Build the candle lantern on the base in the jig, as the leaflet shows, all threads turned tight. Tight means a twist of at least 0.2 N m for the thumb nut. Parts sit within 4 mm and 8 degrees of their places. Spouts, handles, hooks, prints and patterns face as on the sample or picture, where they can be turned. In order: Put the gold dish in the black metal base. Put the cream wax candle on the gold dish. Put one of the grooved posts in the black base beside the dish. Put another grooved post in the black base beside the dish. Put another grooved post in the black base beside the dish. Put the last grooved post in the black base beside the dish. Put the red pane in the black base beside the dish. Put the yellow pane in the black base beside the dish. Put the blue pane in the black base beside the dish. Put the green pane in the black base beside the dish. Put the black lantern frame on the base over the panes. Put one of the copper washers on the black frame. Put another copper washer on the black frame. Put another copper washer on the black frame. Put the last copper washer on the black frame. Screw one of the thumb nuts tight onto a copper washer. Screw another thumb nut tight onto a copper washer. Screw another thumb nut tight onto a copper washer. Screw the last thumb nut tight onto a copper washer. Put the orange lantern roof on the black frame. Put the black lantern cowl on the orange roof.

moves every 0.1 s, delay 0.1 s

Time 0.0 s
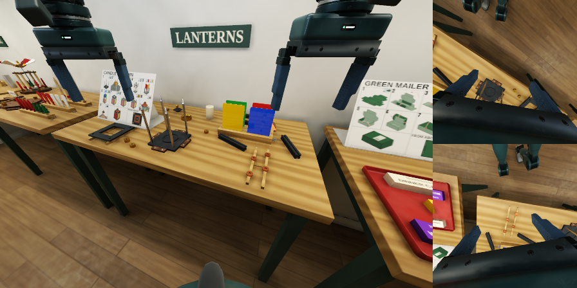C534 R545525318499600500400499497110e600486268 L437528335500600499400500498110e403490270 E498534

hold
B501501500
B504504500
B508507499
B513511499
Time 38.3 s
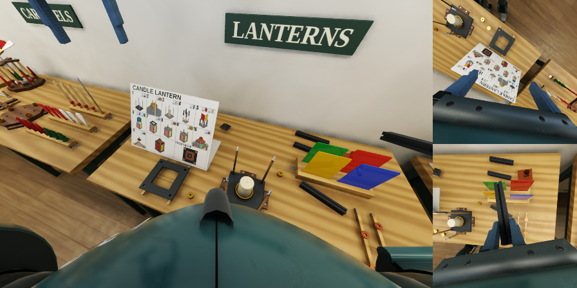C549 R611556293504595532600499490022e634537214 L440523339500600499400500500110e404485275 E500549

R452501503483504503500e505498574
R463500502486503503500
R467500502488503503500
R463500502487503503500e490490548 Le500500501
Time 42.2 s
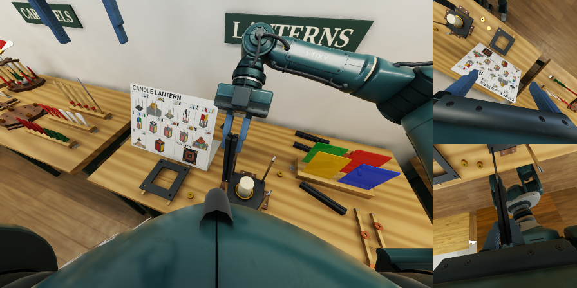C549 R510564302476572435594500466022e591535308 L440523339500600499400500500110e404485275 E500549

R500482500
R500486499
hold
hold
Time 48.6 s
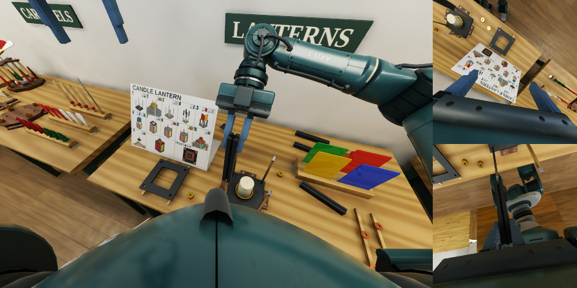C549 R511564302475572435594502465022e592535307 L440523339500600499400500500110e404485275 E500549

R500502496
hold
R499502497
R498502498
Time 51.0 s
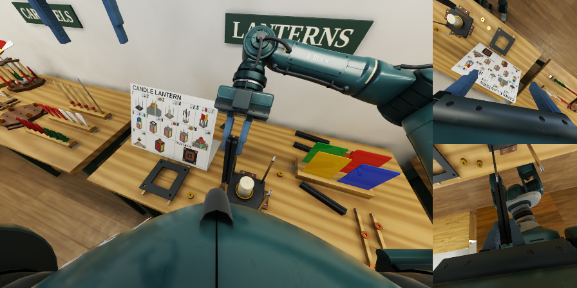C549 R510564301475572435594501466022e592535307 L440523339500600499400500500110e404485275 E500549

hold
R499502500
R498502500
R499502501
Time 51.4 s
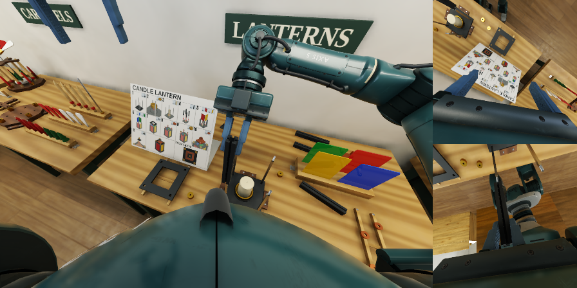C549 R510564301476572435594500466022e591535307 L440523339500600499400500500110e404485275 E500549

hold
R500502502
R501502502
hold
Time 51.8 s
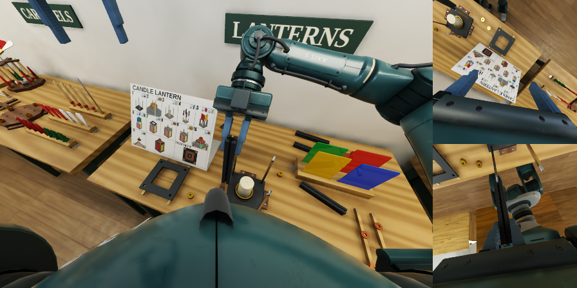C549 R510564301476572435594500466022e591535308 L440523339500600499400500500110e404485275 E500549

R502502502
R502502501
R502502501
R503502500
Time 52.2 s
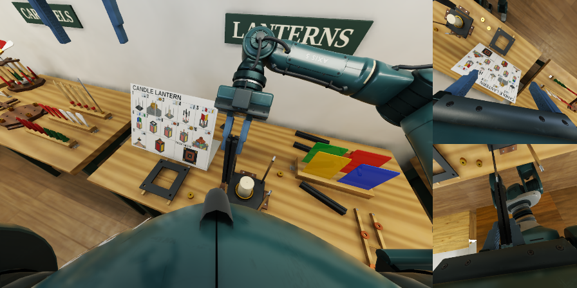C548 R510564301475571434594501466022e591536307 L440523339500600499400500500110e404485275 E500549

hold
R502502499
hold
R502502498
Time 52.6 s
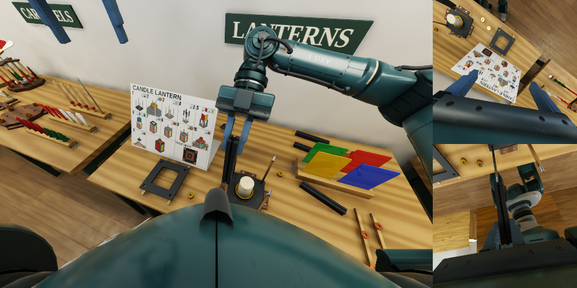C549 R511564301475571435594502465022e592536307 L440523339500600499400500500110e404485275 E500549

R501503498
R501502498
R500502498
R499502497
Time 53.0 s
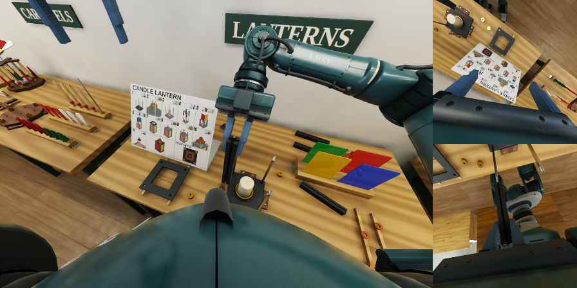C549 R510564301475572435594502465022e592535307 L440523339500600499400500500110e404485275 E500549

hold
R499502498
R498502499
R498502499
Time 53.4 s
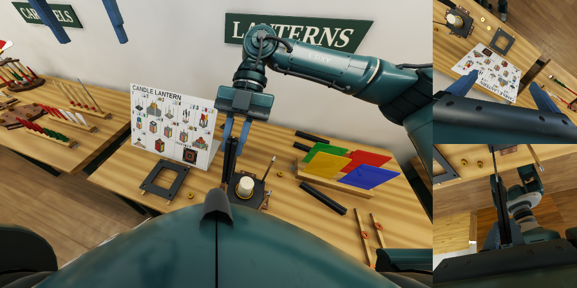C549 R510564300476573436594501465022e592535307 L440523339500600499400500500110e404485275 E500549

R498502499
R497502500
R498502500
R499501501
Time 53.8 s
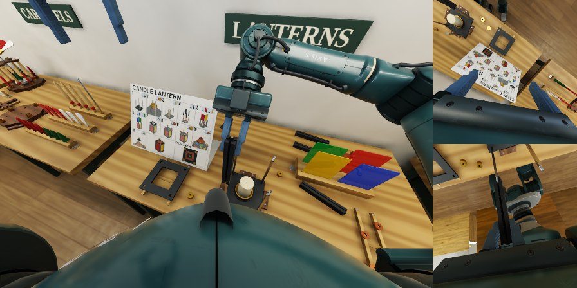C549 R509564301477573435594499466022e590535308 L440523339500600499400500500110e404485275 E500549

R498501501
R499502502
R499502502
R500502503
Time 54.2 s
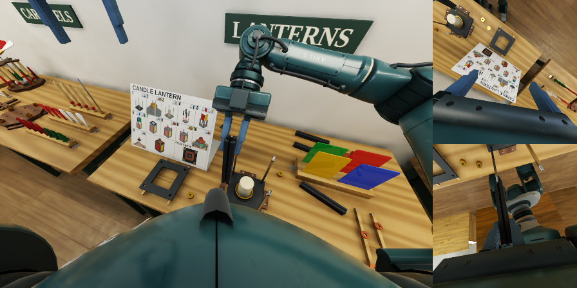C549 R509564301477572434594499466022e590535308 L440523339500600499400500500110e404485275 E500549

hold
R501502503
hold
R502502503
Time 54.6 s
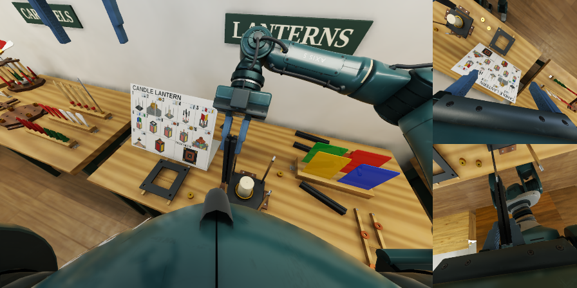C548 R510564302476571434594500466022e590536308 L440523339500600500400500500110e404485275 E500549

R501502502
R500502501
hold
hold
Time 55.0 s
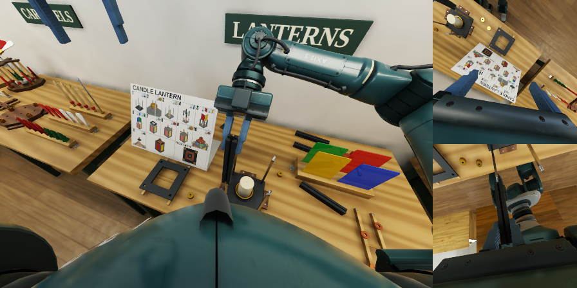C548 R510564301476571434594500466022e591536308 L440523339500600499400500500110e404485275 E500549

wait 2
R502502502
R503502502
R504502501
hold
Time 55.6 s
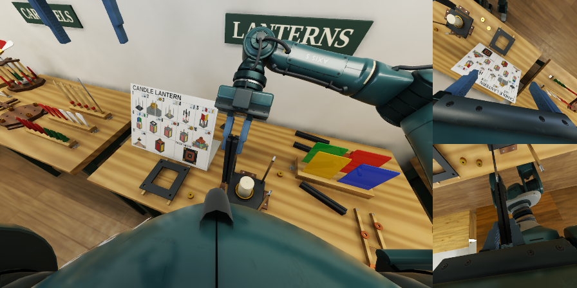C548 R510564301475571434594501466022e592536307 L440523339500600499400500500110e405485275 E500549

R503503501
R504503500
R503502499
R503503499
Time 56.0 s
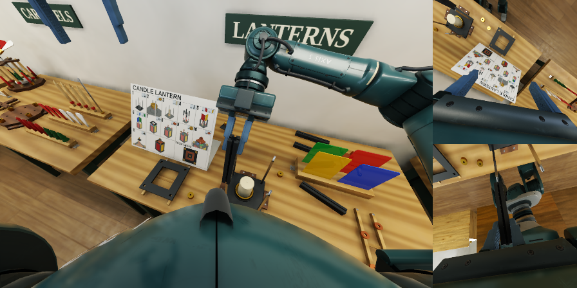C548 R511564301474571435594502465022e593536307 L440523339500600499400500500110e405485275 E500549

R503503498
R503502498
R502502497
hold
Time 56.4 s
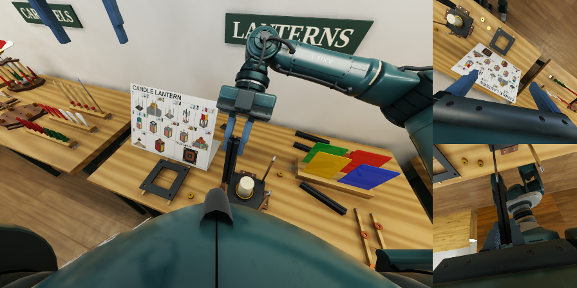C549 R511564301474572436594503465022e593536307 L440523339500600499400500500110e405485275 E500549

R501502497
R501503497
R500502496
hold
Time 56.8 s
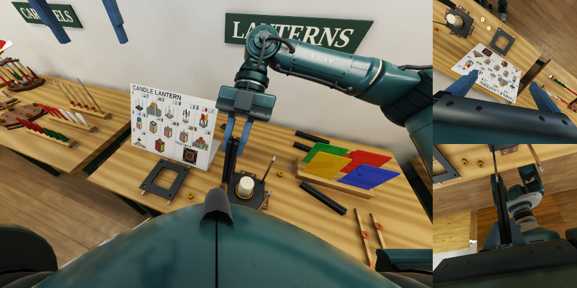C549 R511564300474573436594503465022e593535307 L440523339500600499400500500110e404485275 E500549

R499502497
R498502497
hold
R498502497
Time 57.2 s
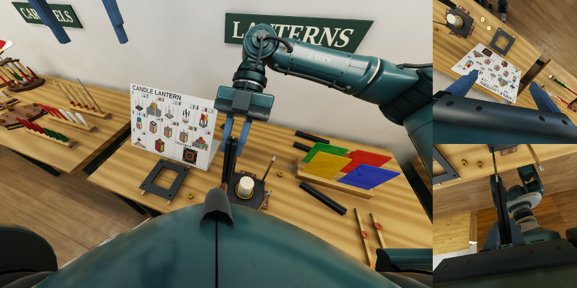C549 R510564300476573436594501465022e592535307 L440523339500600499400500500110e404485275 E500549

R498502497
R497502498
R498501499
R498501500
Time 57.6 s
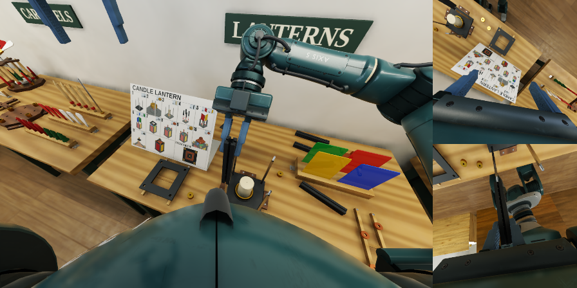C549 R509564300476573436594500465022e591535307 L440523339500600499400500500110e404485275 E500549

R498501500
R497502501
R498502501
R498501502
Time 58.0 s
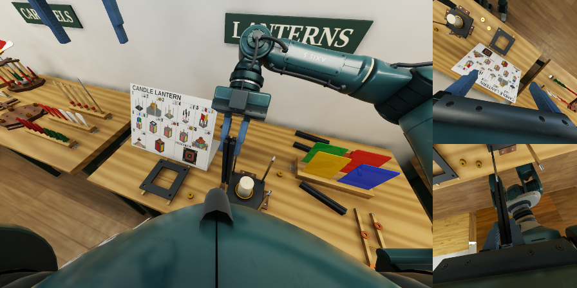C548 R509564301477572435594499466022e590535308 L440523339500600499400500500110e404485275 E500549

R498502503
hold
R498502503
R499502502
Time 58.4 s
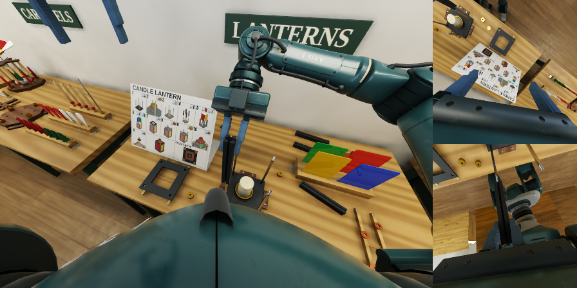C548 R509564301477571434594498466022e589535308 L440523339500600500400500500110e404485275 E500549

R500502501502500502500
R500502501502499501500
hold
hold
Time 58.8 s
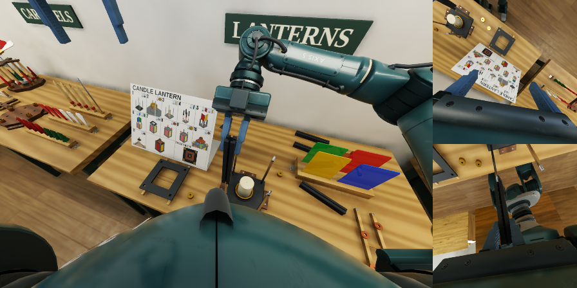C548 R509564301477571434594499467022e590535308 L440523339500600499400500500110e404485275 E500549

hold
R500502503
R500502505
R501502505502500501500
hold
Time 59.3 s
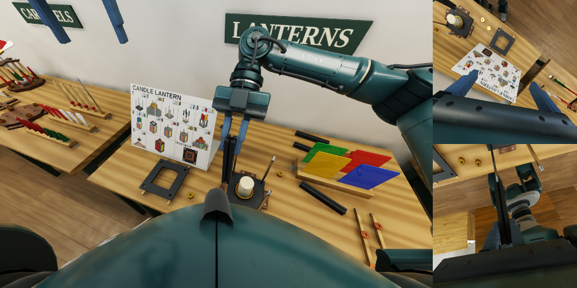C548 R510564301477571433594499467022e590536308 L440523339500600500400500500110e404485275 E500549

R500502502
R499502501503500500500
hold
hold
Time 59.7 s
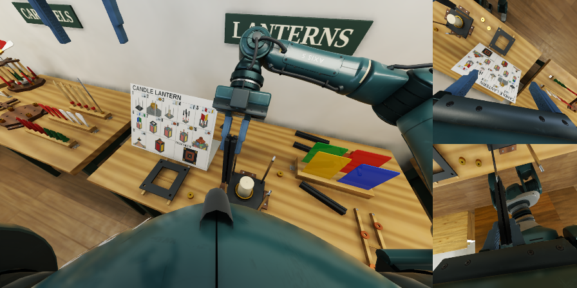C548 R510564301477571433594500467022e590536308 L440523339500600500400500500110e404485275 E500549

R500502502
R501502503
R502502504
R502502505502500500500
R502502504
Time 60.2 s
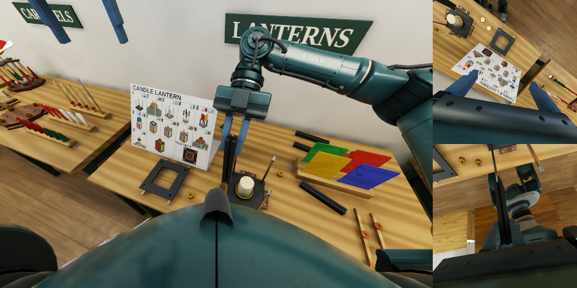C548 R510564301477571433595500468022e590536308 L440523339500600500400500500110e404485275 E500549

R502502503
R501503502
R501502501
hold
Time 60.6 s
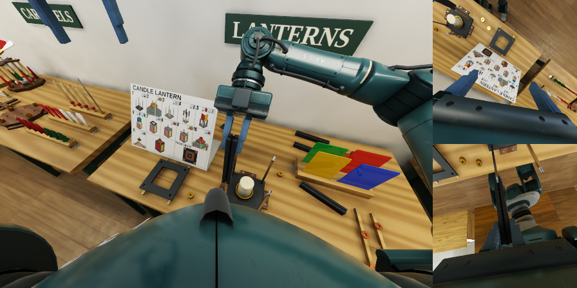C548 R510564302477571433595501468022e590536308 L440523339500600500400500500110e404485275 E500549

hold
hold
R502503502
R503502502
R504502502
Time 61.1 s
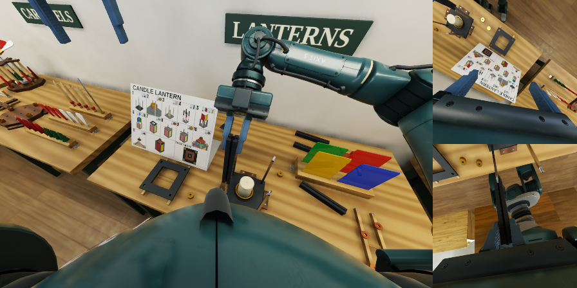C548 R511564302476571433595501468022e591536308 L440523339500600500400500500110e404485275 E500549

R504502501
R504503501
R504503500
R504502500
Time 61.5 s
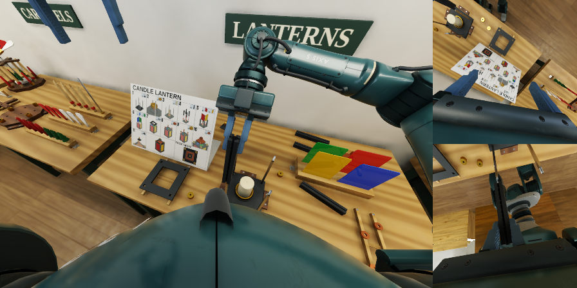C548 R511564302475571434594502467022e592536307 L440523339500600499400500500110e405485275 E500549

R504502499
R504503499
R504503499
hold
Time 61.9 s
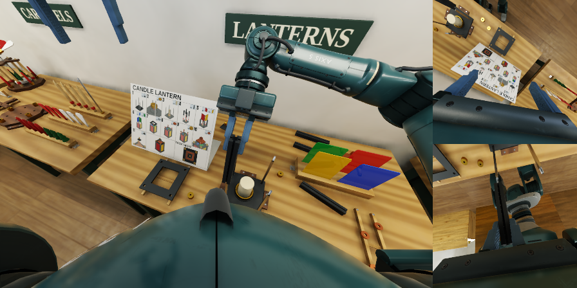C549 R511564301475571435594503467022e593536307 L440523339500600499400500500110e405485275 E500549

hold
R504497499500500495500
R504491499499500494500
R504488499499500494500
R500488499
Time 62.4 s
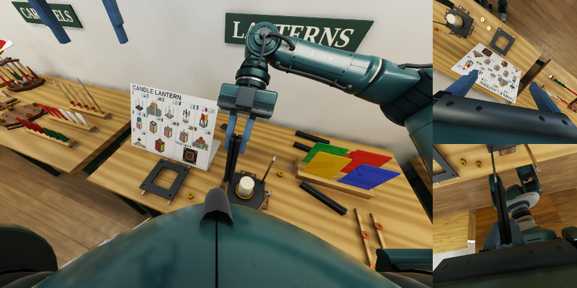C549 R512563301477572434594499467022e592535307 L440523339500600499400500500110e404485275 E500549

R499492500500501499500
hold
hold
hold
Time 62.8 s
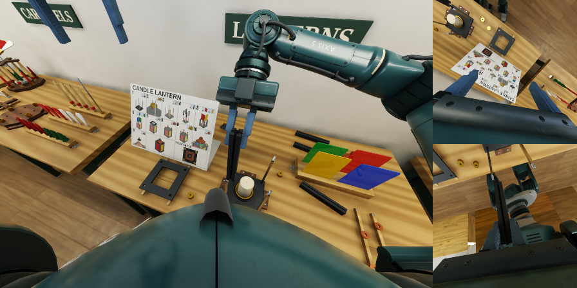C549 R512559301479573435594497466022e591532307 L440523339500600499400500500110e404485275 E500549

R500501500
R499503501500500501500
R498504502500500502500
R497504502501500502500
R497505502501500502500
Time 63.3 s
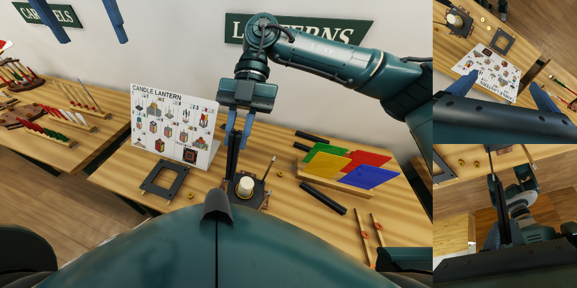C549 R512561301478572435594498466022e591533307 L440523339500600499400500500110e404485275 E500549

R497505501
R498504501500500501500
R499504501
R500504500
